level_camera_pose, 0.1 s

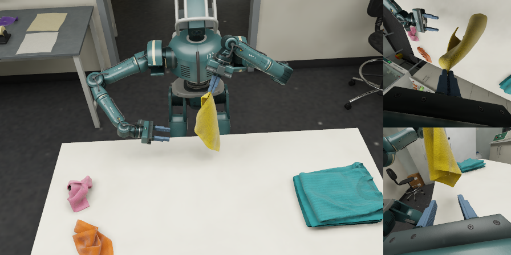R -169 1313 1252, 98 21 1, 0 3 -100, 51. L 45 1041 1253, -37 81 -45, 92 37 -10, 3. Base. Camera 2281, -3 71 70, 100 4 0
R458828563598521501500503400051 L511760563463581455592537490003 B500500500

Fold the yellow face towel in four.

R459828563598518502502500400051 L511760564463581454593535486001
